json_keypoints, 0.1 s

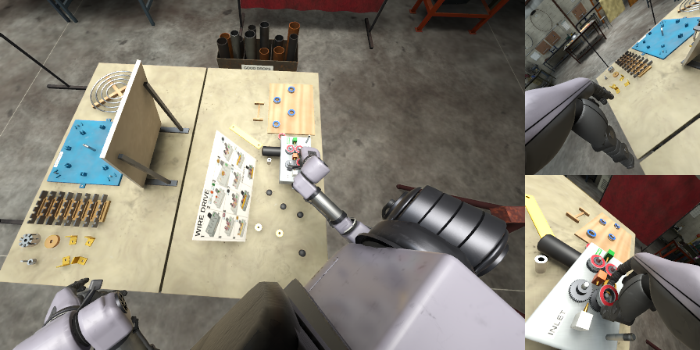R 313 -372 98, 0 0 -100, 64 -77 0, 21, tips 15 21 124, 23 70 125, 5 45 63, -12 43 56, -28 40 51. L 380 394 288, 0 0 -100, -78 -63 0, 96, tips 15 12 123, 26 -105 124, 5 -106 125, -16 -106 122, -40 -102 103. Base. Camera 199 -34 842, 24 -21 -95, -66 -75 0
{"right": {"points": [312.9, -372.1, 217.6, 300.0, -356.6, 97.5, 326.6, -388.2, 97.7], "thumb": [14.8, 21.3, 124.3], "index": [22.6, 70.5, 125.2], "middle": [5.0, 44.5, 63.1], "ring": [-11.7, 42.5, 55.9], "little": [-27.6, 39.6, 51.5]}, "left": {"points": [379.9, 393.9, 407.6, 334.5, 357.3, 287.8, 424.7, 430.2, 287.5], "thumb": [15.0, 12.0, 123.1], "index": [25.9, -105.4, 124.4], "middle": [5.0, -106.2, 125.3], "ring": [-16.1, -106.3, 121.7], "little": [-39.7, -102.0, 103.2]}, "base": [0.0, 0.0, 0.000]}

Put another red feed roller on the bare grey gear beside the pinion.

{"right": {"points": [315.1, -374.0, 215.6, 306.3, -363.7, 95.7, 323.0, -383.6, 95.6], "thumb": [17.0, 34.4, 122.0], "index": [21.7, 58.5, 122.0], "ring": [-11.6, 42.6, 55.8], "little": [-27.4, 39.7, 51.4]}, "left": {"points": [380.2, 393.9, 407.3, 334.7, 357.1, 287.6, 425.0, 429.9, 287.1]}}
